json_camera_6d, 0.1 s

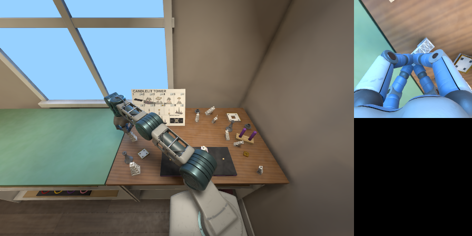R -352 82 832, -3 68 73, 31 70 -64, 2, tips 0 -10 157, 11 0 157, 0 11 157, -10 0 157. Base. Head 0 45. Camera 755, 0 -71 -71
{"arm": {"position": [-0.352, 0.082, 0.832], "rotation": [0.950, -0.208, 0.232, 0.310, 0.701, -0.642], "gripper": 0.002, "thumb": [0.000, -0.010, 0.157], "index": [0.011, 0.000, 0.157], "middle": [0.000, 0.011, 0.157], "ring": [-0.010, 0.000, 0.157]}, "base": [0.000, 0.000, 0.000], "head": [0.001, 0.788]}

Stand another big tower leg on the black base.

{"arm": {"position": [-0.352, 0.072, 0.822], "rotation": [0.950, -0.207, 0.233, 0.310, 0.702, -0.641], "gripper": 0.000, "thumb": [0.000, 0.016, 0.139], "index": [-0.026, 0.000, 0.127], "middle": [0.000, -0.027, 0.126], "ring": [0.026, 0.000, 0.127]}, "base": [0.000, 0.000, 0.000], "head": [0.001, 0.789]}
